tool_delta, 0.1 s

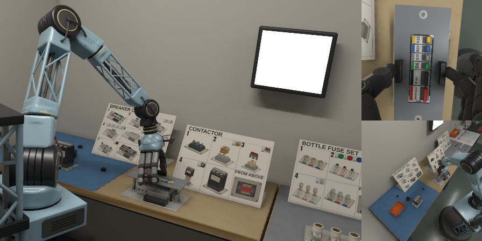R -37 575 1412, 26 96 -11, -37 -1 -93, 86, tips 0 -58 176, 30 95 176, 0 52 178, -30 103 173. Base. Camera 680, 2 23 97, 99 -11 0

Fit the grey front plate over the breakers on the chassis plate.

R498500506500500500485t500542492i500501500m500441480r500505496 B500500500
